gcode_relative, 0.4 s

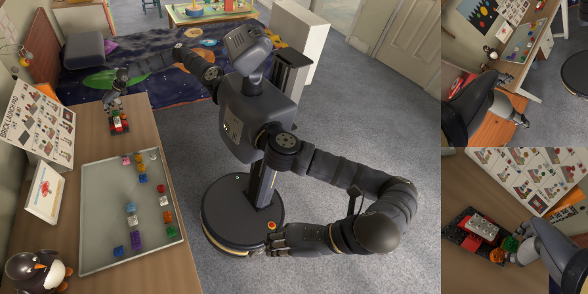R 499 -609 45, -1 -1 -100, 99 -11 -1, 24, tips 15 19 124, 16 72 125, 6 45 64, -10 42 56, -22 41 52. L 222 470 284, 0 0 -100, -71 70 0, 96, tips 15 12 123, 21 -106 124, 4 -106 125, -13 -107 122, -28 -104 102. Base. Camera 499 571 902, -33 -58 -74, -88 48 2

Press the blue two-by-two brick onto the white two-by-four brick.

T1 G91 G1 X-0.1 Y30.8 Z31.2 A0.0 B0.0 C0.0 S30.8
T1 M100 (thumb) 0.5 2.4 0.1
T1 M100 (index) -0.6 -1.1 0.0
T1 M100 (middle) 0.0 -0.3 5.3
T1 M100 (ring) 0.1 -0.6 3.8
T1 M100 (little) 0.0 0.3 2.8
